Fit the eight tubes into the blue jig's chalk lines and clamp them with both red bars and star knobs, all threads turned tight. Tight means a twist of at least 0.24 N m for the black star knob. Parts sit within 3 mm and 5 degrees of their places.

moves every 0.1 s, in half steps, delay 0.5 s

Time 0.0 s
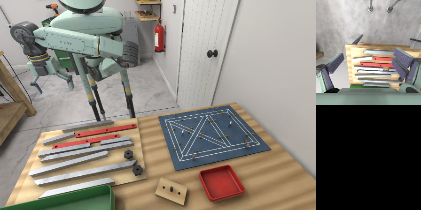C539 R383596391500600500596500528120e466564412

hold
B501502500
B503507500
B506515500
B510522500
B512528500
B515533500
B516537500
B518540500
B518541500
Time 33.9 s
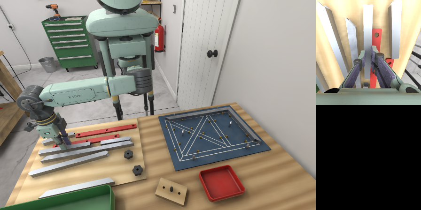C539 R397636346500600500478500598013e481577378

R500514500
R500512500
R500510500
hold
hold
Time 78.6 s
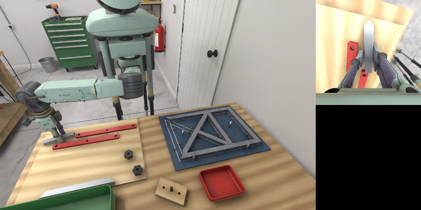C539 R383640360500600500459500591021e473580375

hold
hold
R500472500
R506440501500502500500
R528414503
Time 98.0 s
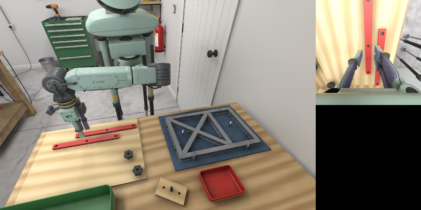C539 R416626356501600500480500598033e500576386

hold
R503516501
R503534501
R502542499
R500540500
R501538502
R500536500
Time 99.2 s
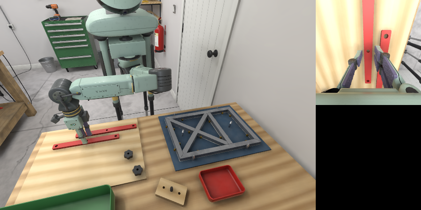C539 R416636356500600500479500598033e502581385

hold
hold
hold
hold
hold
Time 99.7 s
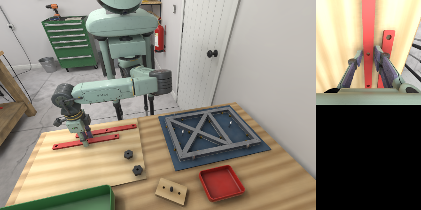C539 R416640356500600500479500598033e502583385

hold
hold
hold
hold
R500474500
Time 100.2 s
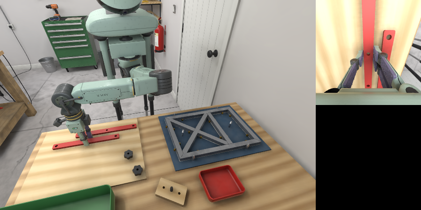C539 R416640356500600500479500598025e502583385

R504446500
R523416502500504500500
R548406505500510500500
R581420504500520500500
R609448506499532498500
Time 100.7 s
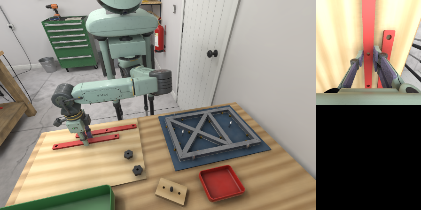C539 R416640356500600500479500598025e502583385

R622476509499542498500
R625490510502550499500e583524570
R628496510502554499500e577516579
R628498510501558497500e570498590
R628498510499562498500e561494594
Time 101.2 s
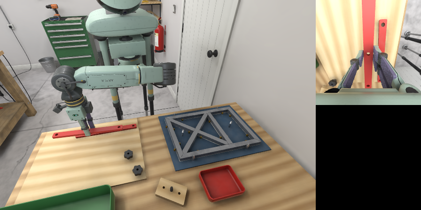C539 R426622357499600500487500599025e508576391

R624498508502562499500e551498591
R624498508502562499500e543498589
R624498508499560498500e537500586
R625496510499558498500e528492584
R630498509501558497500e523500576
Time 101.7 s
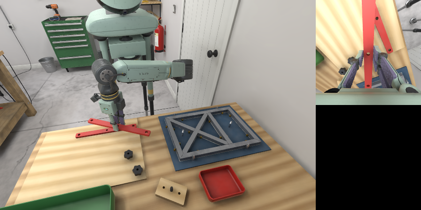C539 R459619359500600500533500594025e529581411

R625500510502554499500e516496568
R622504509500548500500e514506558
R620510508499540498500e510502553
R603522508499530498500e506500542
R567530504501518497500e505504526
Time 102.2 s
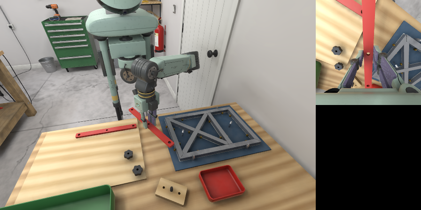C539 R492619362499600500579501561025e541581435

R532534501499508498500e505514511
R509522499e503510505
R503506501500500500500
hold
hold
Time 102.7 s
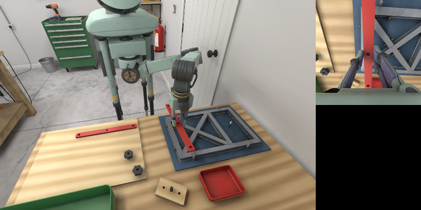C539 R523622364499600500597501525025e544582450

hold
hold
hold
R499506498
R499516498
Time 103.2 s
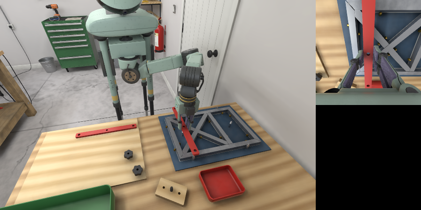C539 R528628365500600500598500521025e545584452

R498518501
R499516503
R500514500
R500514500
R500514500
R500512500
R500508500
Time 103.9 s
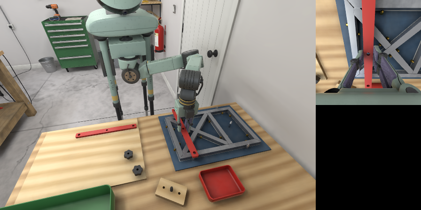C539 R527631364500600500598500521025e545586452

R498506501
hold
hold
R500500500
hold
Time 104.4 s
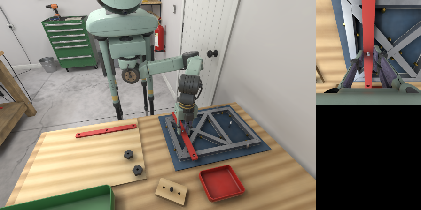C539 R527636364500600500598500521025e546588452

R500502500500500500510
R500502500500500500508
hold
hold
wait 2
R500472500
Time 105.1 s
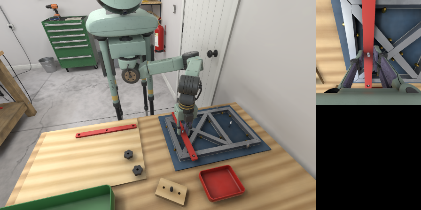C539 R527636365500600500598500521027e546588452

R496444500500498500500
R466424503500492500500
R432424506500482500500
R398444509500466500500
R379468512500450500500e475440480
R369490511501436502500e476452470
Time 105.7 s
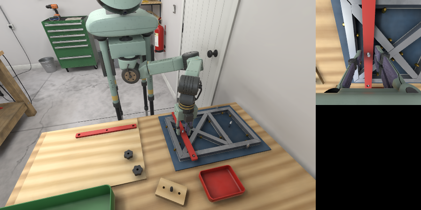C539 R527635365500600500598500521033e546588452

R367496512501428502500e479470456
R364500511501422502500e484490442
R367500512501420502500e482496431
R366502510499418503500e475498421
R369502511498420501500e472510409
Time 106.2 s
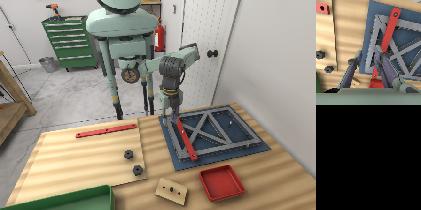C539 R508619366500600499590500543033e541575449

R366504510498424501500e463514398
R371508510499432503500e452510400
R376516511501440502500e444510403
R386526512501452502500e442516407
R423534507499470503500e461530432
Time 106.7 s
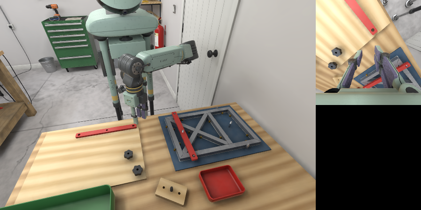C539 R473618369501600500542500591033e535570433

R456538502499486503500e480530458
R484526501e494518483
Re501506497
R500500500
hold
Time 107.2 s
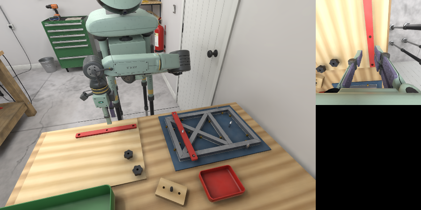C539 R440622372501600500485500599033e522572407

hold
hold
hold
hold
R500518500
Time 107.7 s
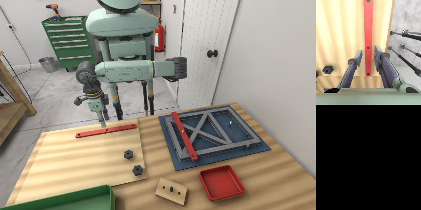C539 R435627372500600500479500598033e519576401

R502534499500498500500
R503542501
R503540501
R500538500
R500536500
R500526500
R500516500
hold
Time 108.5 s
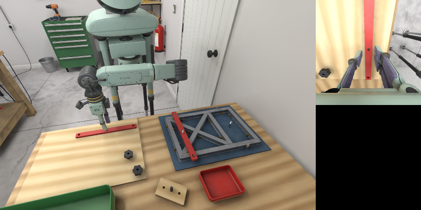C539 R435632372500600500478500598033e520578401

hold
R500500500500500500467
hold
hold
hold
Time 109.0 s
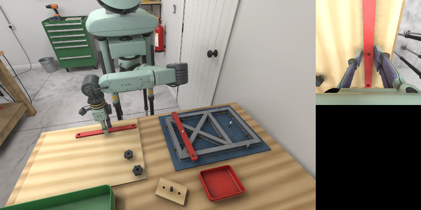C539 R435640372500600500478500598033e521582400

hold
hold
hold
hold
hold
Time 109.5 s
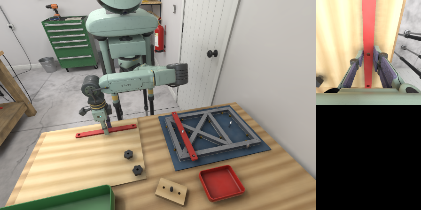C539 R435641372500600500478500598025e521582400

hold
R500472500
R503444501
R523416502500498500500
R549406502500494500500
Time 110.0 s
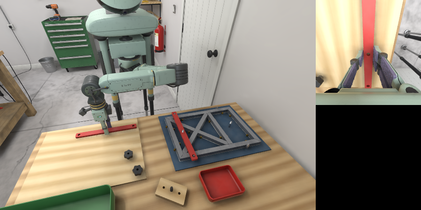C539 R435641372500600500478500598025e521582400

R585422502500486500500
R612448504500476500500
R622476504500470500500
R624490503500468500500
R631496504501464497500
